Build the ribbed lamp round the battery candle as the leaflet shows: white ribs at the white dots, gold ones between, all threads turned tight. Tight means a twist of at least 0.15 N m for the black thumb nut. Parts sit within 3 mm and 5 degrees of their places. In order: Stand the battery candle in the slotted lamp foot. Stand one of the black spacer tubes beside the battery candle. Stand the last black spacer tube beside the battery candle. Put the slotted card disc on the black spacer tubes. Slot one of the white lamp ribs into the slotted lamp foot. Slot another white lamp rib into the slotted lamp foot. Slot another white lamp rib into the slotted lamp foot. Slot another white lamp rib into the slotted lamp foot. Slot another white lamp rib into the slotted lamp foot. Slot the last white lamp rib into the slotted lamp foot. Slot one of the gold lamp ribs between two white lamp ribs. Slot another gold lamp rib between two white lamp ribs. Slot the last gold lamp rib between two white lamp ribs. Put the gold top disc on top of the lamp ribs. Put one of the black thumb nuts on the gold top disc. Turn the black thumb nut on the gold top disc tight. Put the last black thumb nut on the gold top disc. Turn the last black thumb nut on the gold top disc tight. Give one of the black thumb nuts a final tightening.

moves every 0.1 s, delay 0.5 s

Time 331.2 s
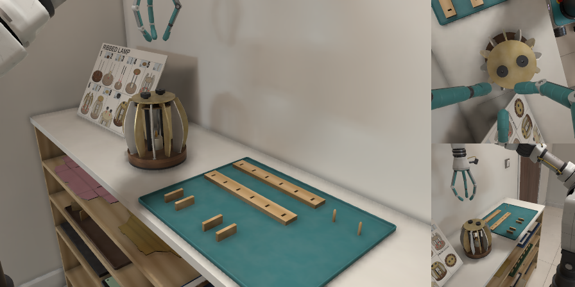C523 R459534509500600500402500517034t500476699i520511699m480512699e468477420

hold
hold
hold
hold
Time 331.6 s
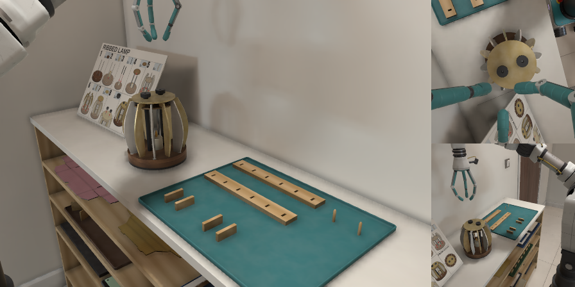C523 R459534509500600500402500517034t500476699i520511699m480512699e467477420

hold
hold
hold
hold
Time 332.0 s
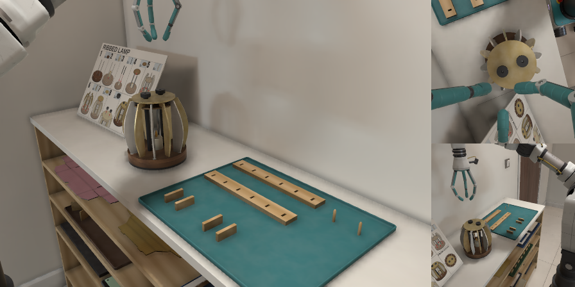C523 R459534509500600500402500517034t500476699i520511699m480512699e468477420

done
